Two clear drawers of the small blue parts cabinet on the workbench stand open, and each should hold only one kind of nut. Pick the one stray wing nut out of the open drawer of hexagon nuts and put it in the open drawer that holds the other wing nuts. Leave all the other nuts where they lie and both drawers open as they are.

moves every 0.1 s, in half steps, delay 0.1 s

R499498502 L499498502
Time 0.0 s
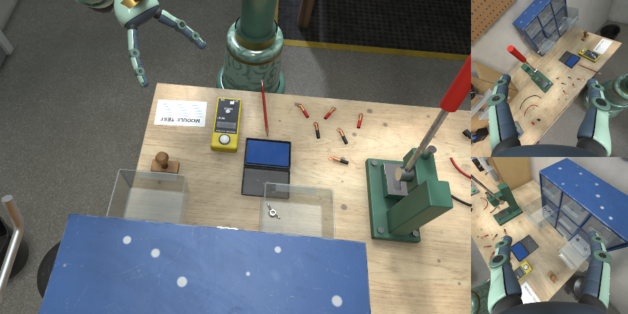C563 R481592331556559441431493428083t500451596i500549597e440615394 L590571398451556433443538573083t500550596i500451597e620589474

R499502502 L499504502
R499514502e500514500 L499514502e498522494
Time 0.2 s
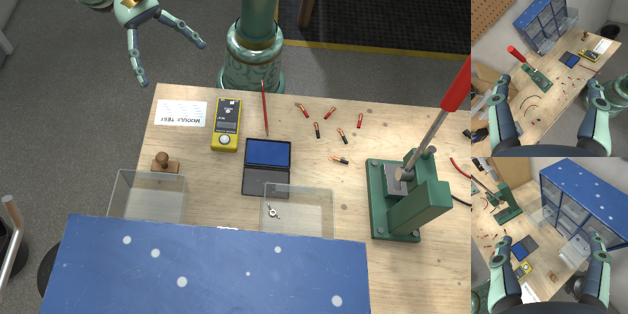C563 R480593330556559441431493428083t500451596i500549597e440615394 L590572398451556433443538573083t500550596i500451597e619589474

R501528504e499530498 L501528504e500540492
R501542502e500540500 L501542502e500550492
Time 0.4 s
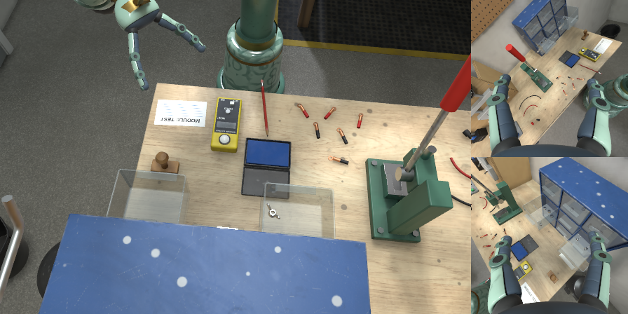C563 R481596331556559441431493428083t500451596i500549597e440618394 L590575398452556433443538573083t500550596i500451597e619593473

R499550502e502546506 L499550502e498554499
R499546502e501544504 L499546504e499550498
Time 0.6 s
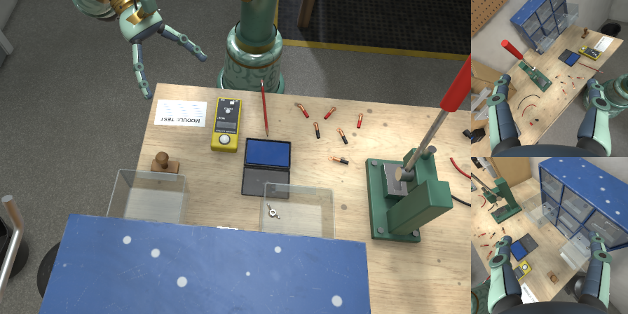C563 R481602330556559441431493428083t500450596i500549597e440623395 L590581398451556433443538573083t500550596i500451597e619599473

R499542504e501542502 L499542504e499546498
R499540502e500540500 L499540502e501544496
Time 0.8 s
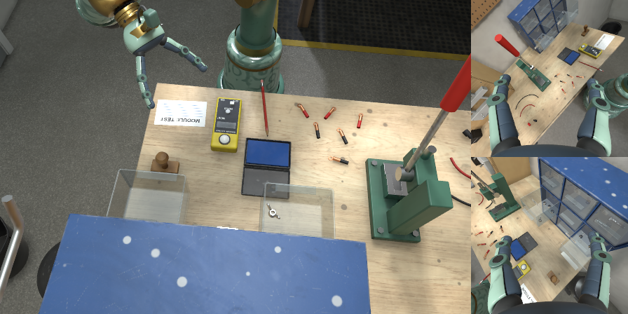C563 R481606331556559441431493428083t500450596i500549597e440628395 L590585398451556433443538573083t500550596i500451597e619604473

R499538502e499540498 L499540502e500544494
R501538502e499540498 L499540502e500546494
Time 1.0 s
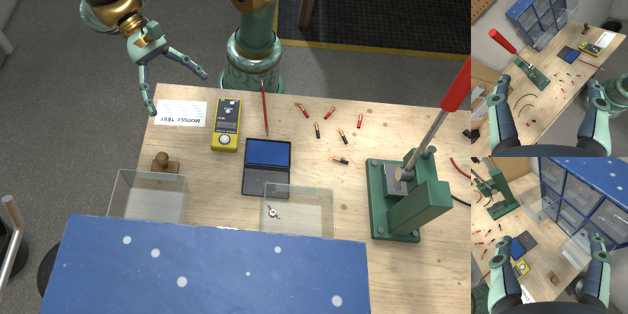C563 R480611330556559441431493428083t500450596i500549597e440632395 L590590398452556433443538573083t500550596i500451597e619609472

R501540502e500540500 L499540502e501544496
R499540502e500540500 L499538502e501544496
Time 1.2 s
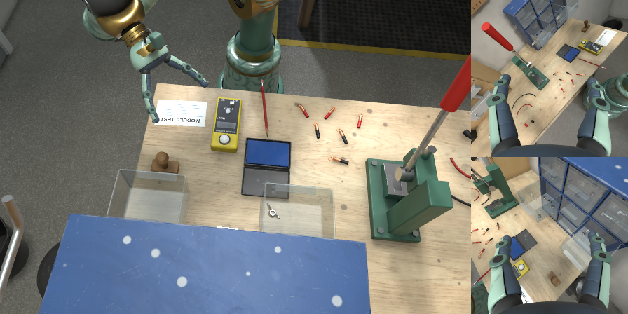C563 R481615330556559441431493428083t500450596i500549597e440637395 L590594398452556433443538573083t500550596i500451597e619614472

R499538504e501540498 L499538504e501544496
R499530504e500538494 L499532504e502542491
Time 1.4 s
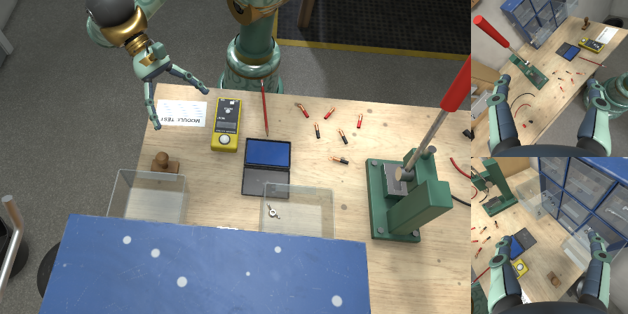C563 R481620331556559441431493428083t500450596i500549597e440641395 L590599398452556433443538573083t500550596i500451597e619619472

R499518502e497526490 L499520502e503530487
hold
